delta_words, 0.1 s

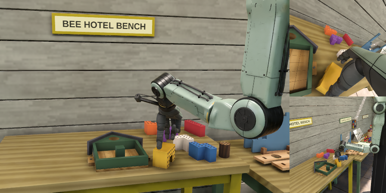R 86 367 1083, -4 100 0, 38 2 92, 111, tips 19 -9 149, 31 121 150, 8 121 150, -14 48 80. Base. Camera 460, 0 18 98, 100 -2 0

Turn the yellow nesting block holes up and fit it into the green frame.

R right 6 up 4 near 3 tipaway 4 tipleft 8 open 1t500500500i500499500m500500500r500500500
